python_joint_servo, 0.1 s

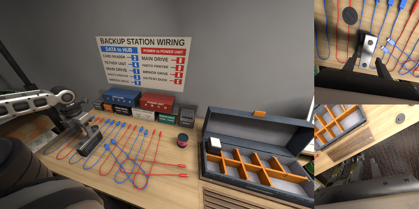R joints 84 80 -60 120 102 -111 41, 330 -350 272, 0 0 -100, 0 -100 0, 22. L joints 87 115 -99 114 87 -79 15, 224 521 107, 0 0 -100, 26 -96 0, 54. Torso joints 466. Base. Head 31 34. Camera 115 46 507, 70 43 -57, 52 -85 0
right.servo_j([1.461, 1.400, -1.043, 2.094, 1.774, -1.943, 0.723])
right.gripper.move(0.022)
left.servo_j([1.511, 2.007, -1.721, 1.996, 1.512, -1.376, 0.259])
left.gripper.move(0.054)
torso.move(0.466)
base.move(0.000, 0.000, 0.000)
head.move(0.548, 0.601)

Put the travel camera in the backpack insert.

left.servo_j([1.491, 1.992, -1.771, 1.984, 1.493, -1.310, 0.261])
head.move(0.546, 0.601)
